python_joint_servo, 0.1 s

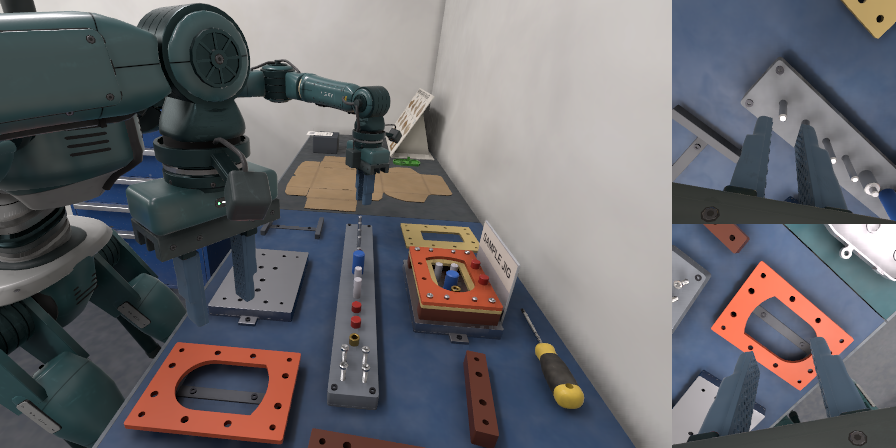R joints 106 65 -95 114 -80 96 -93, 403 -286 988, 0 0 -100, -61 -80 0, 40. L joints 93 37 -95 80 -88 87 -107, 544 209 909, 0 1 -100, 50 -87 -1, 19. Torso joints 345. Base. Camera 522 -551 1202, -5 90 -43, 100 7 4
right.servo_j([1.855, 1.126, -1.657, 1.993, -1.390, 1.678, -1.620])
right.gripper.move(0.040)
left.servo_j([1.621, 0.637, -1.659, 1.392, -1.529, 1.525, -1.871])
left.gripper.move(0.019)
torso.move(0.345)
base.move(0.000, 0.000, 0.000)

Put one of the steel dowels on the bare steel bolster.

left.servo_j([1.592, 0.638, -1.668, 1.406, -1.547, 1.495, -1.857])
